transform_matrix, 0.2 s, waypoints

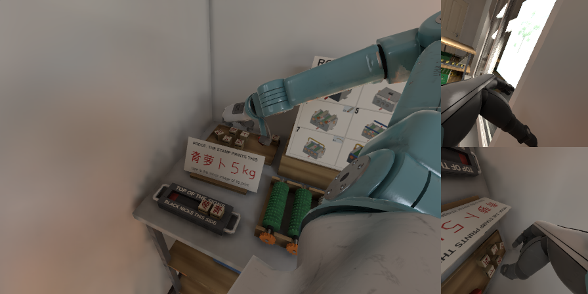R 413 -528 163, 17 -55 -82, 96 29 0, 29, tips 15 17 124, 15 77 126, 6 43 74. L 345 297 83, 92 16 -35, 12 -98 -15, 96, tips 15 12 123, 21 -106 124, 4 -106 125. Base. Head -50 41. Camera 110 -65 548, 48 -59 -65, -77 -64 0
right matrix: -0.237 0.957 0.168 0.413 0.784 0.291 -0.549 -0.528 -0.574 0.002 -0.819 0.163; gripper: 0.029; thumb: 0.015 0.017 0.124; index: 0.015 0.077 0.126; middle: 0.006 0.043 0.074
left matrix: 0.369 0.116 0.922 0.345 -0.102 -0.981 0.164 0.297 0.924 -0.155 -0.351 0.083; gripper: 0.096; thumb: 0.015 0.012 0.123; index: 0.021 -0.106 0.124; middle: 0.004 -0.106 0.125
base: 0.000 0.000 0.000
head: -0.880 0.709

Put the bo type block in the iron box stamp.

right matrix: -0.161 0.980 0.119 0.437 0.794 0.201 -0.574 -0.583 -0.586 0.002 -0.810 0.139; index: 0.015 0.076 0.125; middle: 0.006 0.044 0.075
left matrix: 0.369 0.116 0.922 0.345 -0.102 -0.981 0.164 0.297 0.924 -0.154 -0.350 0.083
head: -0.879 0.709
